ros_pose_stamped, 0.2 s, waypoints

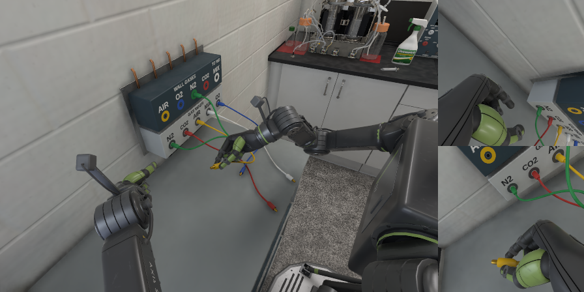R 476 81 220, 14 89 -44, 87 -33 -38, 3, tips 14 34 125, 15 59 127, 7 45 62, -10 43 56, -22 42 51. L 576 252 284, 32 -91 -26, -68 -42 60, 17, tips 15 -24 124, 15 -69 125, 7 -43 74, -10 -40 66, -21 -39 59. Base. Camera 191 441 694, 47 -59 -66, -80 -59 -4
right_pose: {position: {x: 0.4758, y: 0.0814, z: 0.2203}, orientation: {x: -0.750, y: -0.398, z: -0.318, w: 0.422}}
right_gripper: {position: 0.0027}
right_thumb: {thumb_x: 0.0142, thumb_y: 0.0342, thumb_z: 0.1249}
right_index: {index_x: 0.0155, index_y: 0.0589, index_z: 0.1267}
right_middle: {middle_x: 0.0066, middle_y: 0.0448, middle_z: 0.0623}
right_ring: {ring_x: -0.0101, ring_y: 0.0434, ring_z: 0.0556}
right_little: {little_x: -0.0220, little_y: 0.0419, little_z: 0.0507}
left_pose: {position: {x: 0.5758, y: 0.2520, z: 0.2839}, orientation: {x: 0.764, y: -0.218, z: 0.352, w: 0.495}}
left_gripper: {position: 0.0167}
left_thumb: {thumb_x: 0.0153, thumb_y: -0.0244, thumb_z: 0.1242}
left_index: {index_x: 0.0151, index_y: -0.0692, index_z: 0.1251}
left_middle: {middle_x: 0.0066, middle_y: -0.0431, middle_z: 0.0738}
left_ring: {ring_x: -0.0102, ring_y: -0.0403, ring_z: 0.0658}
left_little: {little_x: -0.0215, little_y: -0.0388, little_z: 0.0593}
base: {forward: 0.0000, left: 0.0000, turn_left: 0.000}

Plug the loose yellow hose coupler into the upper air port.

right_pose: {position: {x: 0.5012, y: 0.0771, z: 0.2422}, orientation: {x: -0.768, y: -0.320, z: -0.337, w: 0.441}}
right_gripper: {position: 0.0000}
right_thumb: {thumb_x: 0.0166, thumb_y: 0.0518, thumb_z: 0.1191}
right_index: {index_x: 0.0186, index_y: 0.0405, index_z: 0.1202}
right_middle: {middle_x: 0.0066, middle_y: 0.0449, middle_z: 0.0623}
right_ring: {ring_x: -0.0102, ring_y: 0.0431, ring_z: 0.0557}
right_little: {little_x: -0.0216, little_y: 0.0419, little_z: 0.0507}
left_pose: {position: {x: 0.5755, y: 0.2522, z: 0.2836}, orientation: {x: 0.764, y: -0.218, z: 0.352, w: 0.495}}
left_thumb: {thumb_x: 0.0153, thumb_y: -0.0242, thumb_z: 0.1240}
left_index: {index_x: 0.0146, index_y: -0.0694, index_z: 0.1250}
left_middle: {middle_x: 0.0066, middle_y: -0.0432, middle_z: 0.0737}
left_ring: {ring_x: -0.0103, ring_y: -0.0406, ring_z: 0.0653}
left_little: {little_x: -0.0212, little_y: -0.0388, little_z: 0.0593}
base: {forward: 0.0001, left: 0.0001, turn_left: 0.000}
